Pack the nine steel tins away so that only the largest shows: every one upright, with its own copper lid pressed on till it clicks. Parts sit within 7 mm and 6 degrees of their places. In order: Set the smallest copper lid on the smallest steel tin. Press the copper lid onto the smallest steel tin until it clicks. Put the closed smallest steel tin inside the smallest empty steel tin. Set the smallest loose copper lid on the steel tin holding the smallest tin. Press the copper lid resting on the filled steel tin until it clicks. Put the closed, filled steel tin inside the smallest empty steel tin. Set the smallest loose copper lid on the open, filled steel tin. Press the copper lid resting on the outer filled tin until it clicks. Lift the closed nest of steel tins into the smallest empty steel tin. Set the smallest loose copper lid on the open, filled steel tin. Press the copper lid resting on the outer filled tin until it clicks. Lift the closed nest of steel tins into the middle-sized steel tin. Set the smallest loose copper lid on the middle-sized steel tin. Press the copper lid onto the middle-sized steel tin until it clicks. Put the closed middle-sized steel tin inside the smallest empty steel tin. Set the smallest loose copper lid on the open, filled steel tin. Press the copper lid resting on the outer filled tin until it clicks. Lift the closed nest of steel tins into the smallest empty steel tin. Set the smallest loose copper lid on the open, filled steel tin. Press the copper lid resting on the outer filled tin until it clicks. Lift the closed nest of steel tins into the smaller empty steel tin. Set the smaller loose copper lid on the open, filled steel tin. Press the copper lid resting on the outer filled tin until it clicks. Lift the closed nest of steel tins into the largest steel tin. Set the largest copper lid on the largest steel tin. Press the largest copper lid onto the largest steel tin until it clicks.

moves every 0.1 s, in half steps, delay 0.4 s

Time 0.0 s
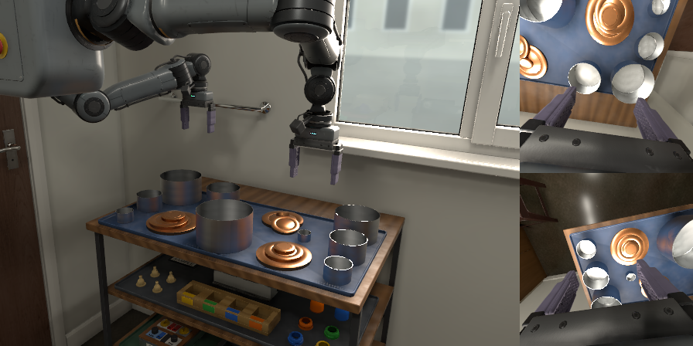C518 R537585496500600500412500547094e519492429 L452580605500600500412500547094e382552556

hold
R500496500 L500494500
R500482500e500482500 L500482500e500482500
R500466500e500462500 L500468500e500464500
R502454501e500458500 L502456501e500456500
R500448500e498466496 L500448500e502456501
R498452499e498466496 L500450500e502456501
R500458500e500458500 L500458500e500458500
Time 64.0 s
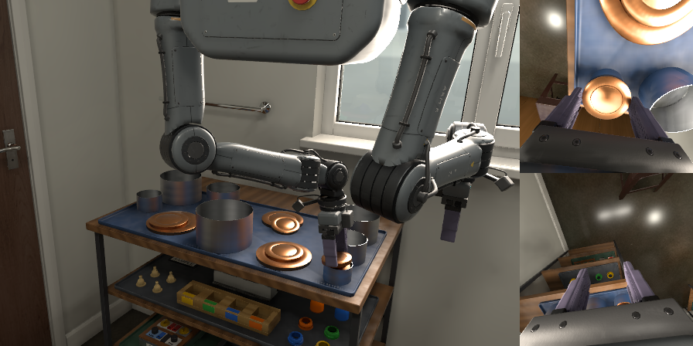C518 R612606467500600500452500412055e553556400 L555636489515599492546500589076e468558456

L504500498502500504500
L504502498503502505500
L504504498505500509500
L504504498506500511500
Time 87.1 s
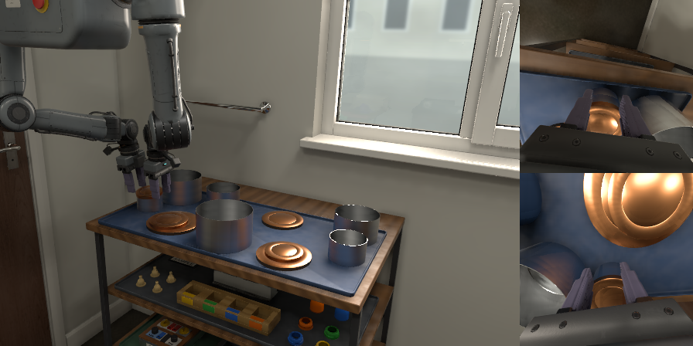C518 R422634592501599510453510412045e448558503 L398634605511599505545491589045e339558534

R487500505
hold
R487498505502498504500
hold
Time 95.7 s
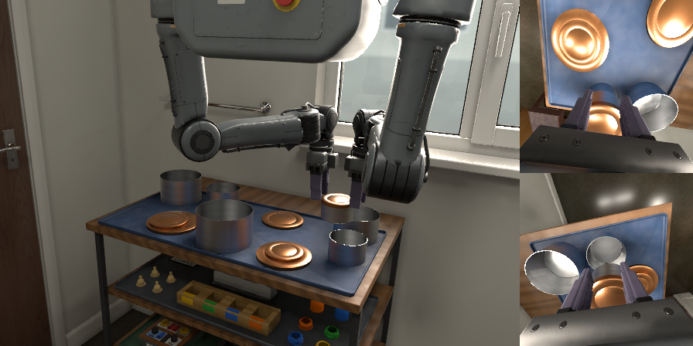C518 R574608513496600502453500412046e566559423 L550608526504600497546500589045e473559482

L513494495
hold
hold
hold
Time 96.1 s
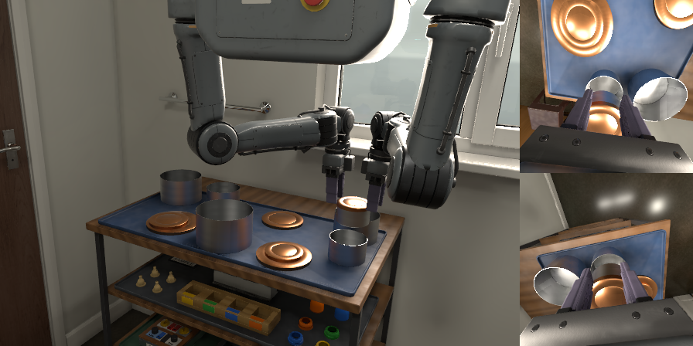C518 R582608509496600502453500412046e572559420 L558608521504600497546500589045e478559479

hold
R482510510 L511506496
R479524512 L510520497500502496500
R479540512506498506500 L508536498
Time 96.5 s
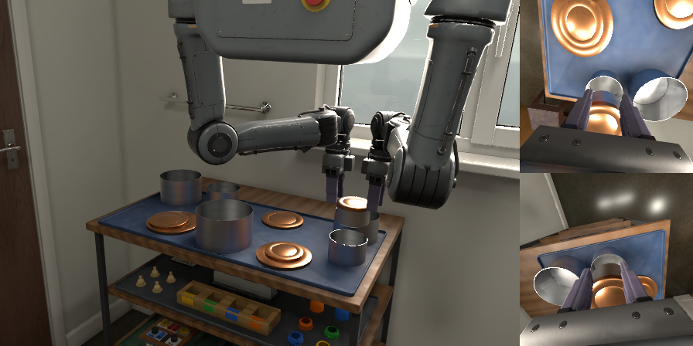C518 R581608510496600502453500412046e571559420 L557608522504600498546500589045e478559479

R479552512 L510550497
R480562509 L511560494500500496500
R483564507 L512564493
R485556506 L514554492
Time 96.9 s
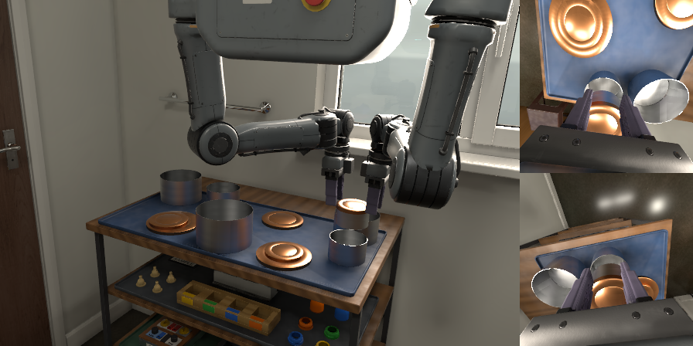C518 R580612510496600502452500412046e573559420 L556612523504600498546500589045e478559477

R485544506 L514542492
R484532509 L515530494
R486522508 L515520494
R490510503 L509508495
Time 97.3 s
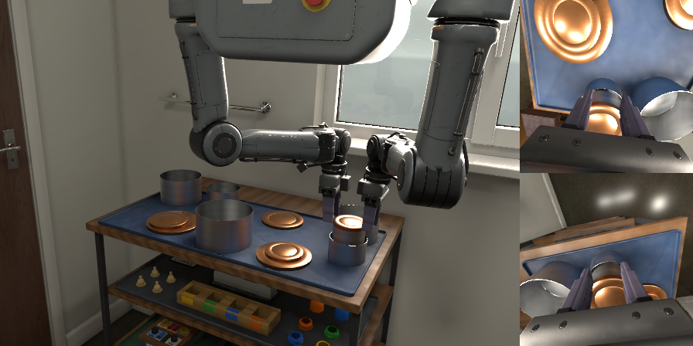C518 R580626511495600503452500412046e577559420 L556626523503600498546500589045e481558474

R497500499 L502498499
R507498496 L492496507
R516496491501498502505 L485496510498500496505
R511484491 L485484506499500498500
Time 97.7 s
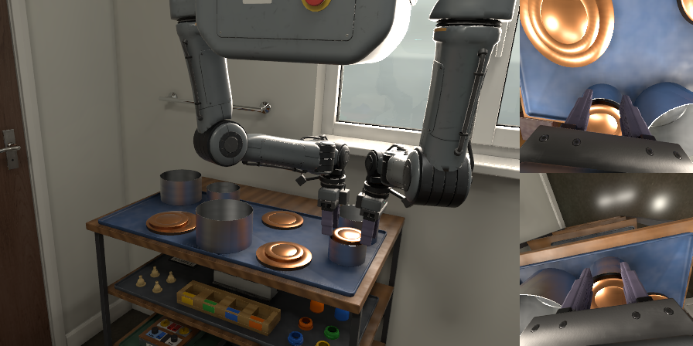C518 R580633511495600503452500412046e579559421 L556633523504600499546500589045e483558472

R496472497 L488472500
R469470501 L466474501
R440478499 L438480500
R415490495 L412490498
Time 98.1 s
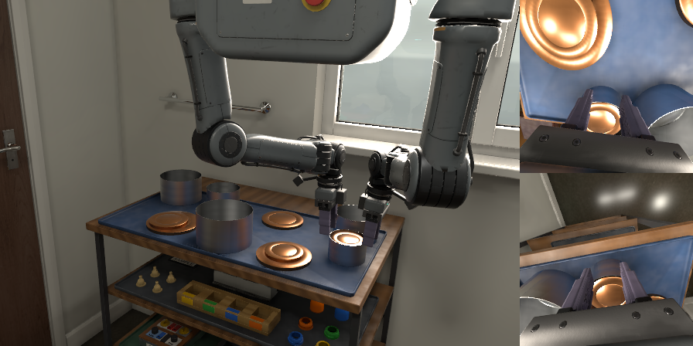C518 R582632509494600504454500411044e578559419 L554631524506600498546499589044e481558471

R404498496 L399498499497500499500
R399500499497500499500 L394502499
R397504500 L394506499
R401516498 L397516500
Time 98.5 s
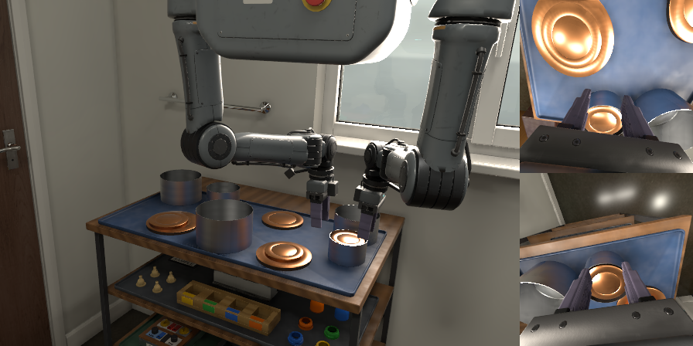C518 R572626509493600504454501411050e575559418 L544626524506600498546499589050e471559466

R412526498 L408526498498498501500
R442532498 L440534499
R470532500 L470536500500500500500e517496486
R491522500 L491522500
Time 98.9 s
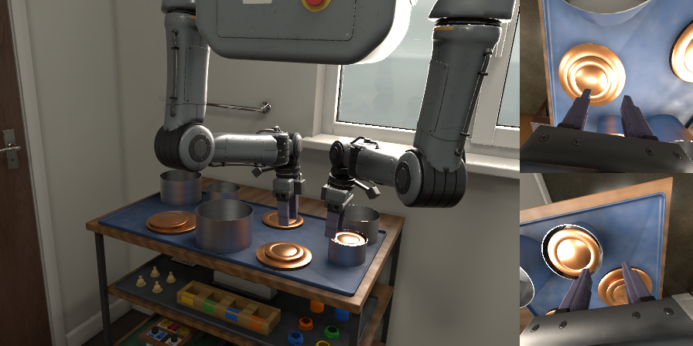C518 R550627509494600503454500411050e575559421 L520627524506600497546500589050e465556452

R497508499
hold
L500500500
R502502499 L502502499
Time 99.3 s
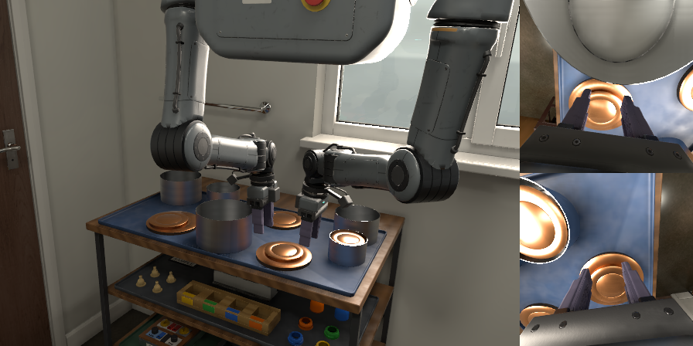C518 R538634508494600503454500411050e573558425 L508634524507600496546501589050e468555447

R502514499 L502514499
R502526499 L500526500501500502500
R502534499501498502500 L502536499
R502536499 L502538499
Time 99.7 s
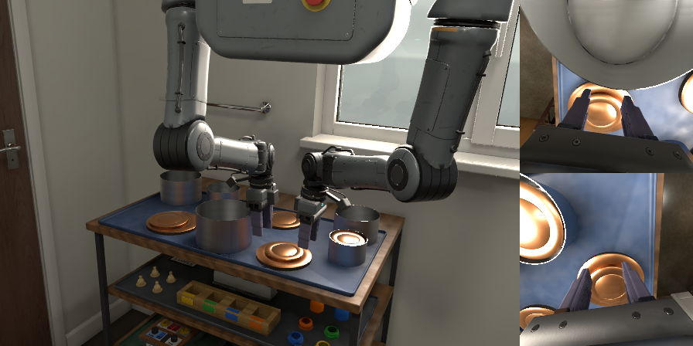C518 R538634508494600503454500411050e573558425 L508634524506600496546501589050e467555447

R502532499500500500500 L502532499
R498526501 L500524500
R493514504 L504514498
R489504506 L509504495
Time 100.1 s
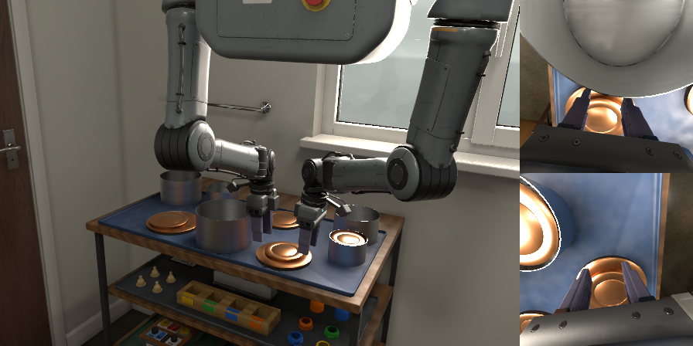C518 R539641508493600503455499411050e573558426 L509641524506600496546501589050e469555449

R488500507 L512500493
R488496507 L512496493
R489478504 L513480495
R491456505 L516460496
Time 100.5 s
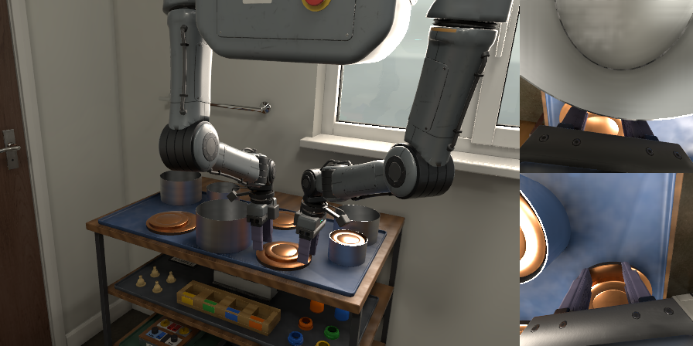C518 R538645508493600503454499411050e573558429 L510645523506600496546501589050e470556450

R506434506 L532438496
R528424505 L553426496
R557434508 L580436497
R579452507 L604454498
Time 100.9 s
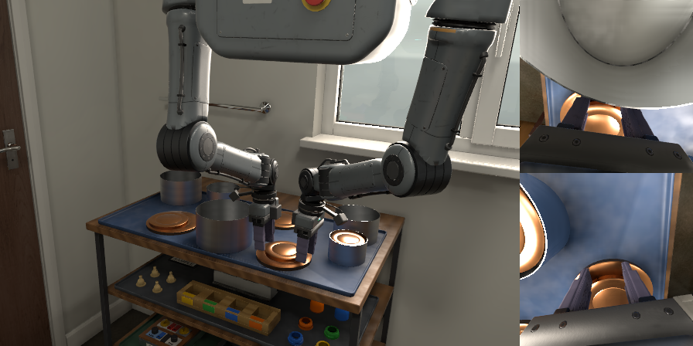C518 R538643509495600502453499412050e573558428 L510642523504600497546501589050e467556450

R592472506 L617472497
R595488507 L620486498
R592494506 L617492497
R588494506 L613494497
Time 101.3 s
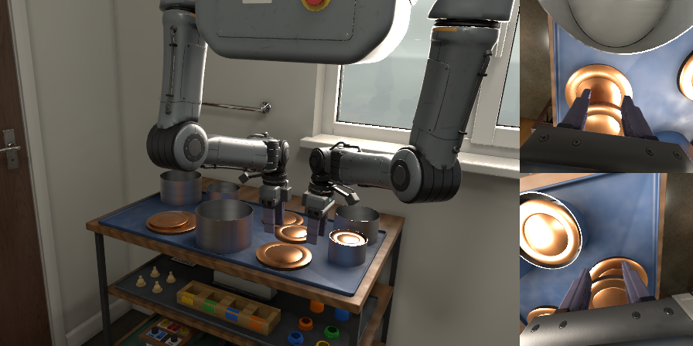C518 R549629509495600502454499411050e575559421 L521629523504600497545501589050e464557458

R566496504 L591494495
R541498505 L566494495
R514498504 L538496495
L520496496
